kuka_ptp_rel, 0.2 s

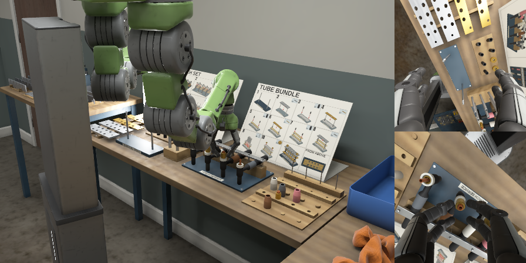R joints -41 12 32 65 125 141 22, 445 116 952, 0 0 -100, -81 59 0, 23, tips 19 -19 147, 18 20 147, -18 19 146, -18 -19 146. L joints 61 -5 81 41 113 156 -133, 302 589 1068, 0 0 -100, 100 -9 0, 126, tips 18 74 147, 18 -74 147, -18 -74 147, -18 74 147. Torso joints 809. Base. Camera -263 -995 1529, 44 82 -35, 88 -48 0

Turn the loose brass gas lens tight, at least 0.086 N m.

R: PTP_REL {A1 -1.00, A2 -2.81, A3 4.15, A4 -1.74, A5 0.85, A6 -1.52, A7 -23.10}
R: GRIP(22.3)
